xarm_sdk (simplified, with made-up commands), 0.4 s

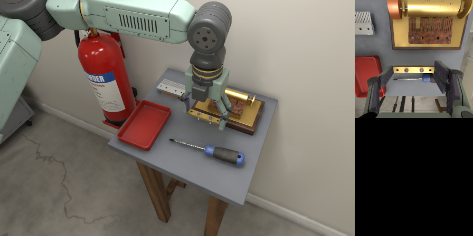R 505 -417 72, 0 0 -100, -39 -92 0, 92. Base. Camera 116 -397 547, 62 8 -78, 7 -100 -5
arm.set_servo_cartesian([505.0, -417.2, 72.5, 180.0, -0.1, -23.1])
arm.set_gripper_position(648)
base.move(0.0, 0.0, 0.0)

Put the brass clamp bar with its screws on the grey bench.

arm.set_servo_cartesian([504.4, -416.8, 19.3, 180.0, 0.1, -23.1])
arm.set_gripper_position(580)
